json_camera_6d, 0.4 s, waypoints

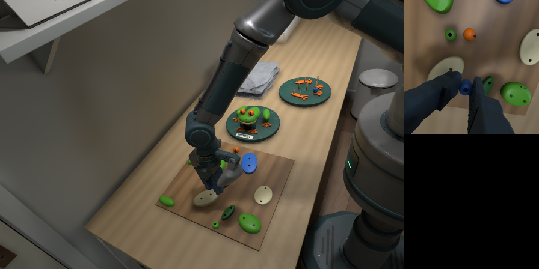R 50 170 805, 22 75 63, 78 25 -57, 17. Base. Camera 748, -18 -73 -66
{"arm": {"position": [0.050, 0.170, 0.805], "rotation": [0.579, -0.618, 0.531, 0.785, 0.246, -0.569], "gripper": 0.017}, "base": [0.000, 0.000, 0.000]}

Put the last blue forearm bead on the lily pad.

{"arm": {"position": [0.132, 0.047, 0.857], "rotation": [0.588, -0.620, 0.519, 0.776, 0.251, -0.579], "gripper": 0.012}, "base": [0.000, 0.000, 0.000]}
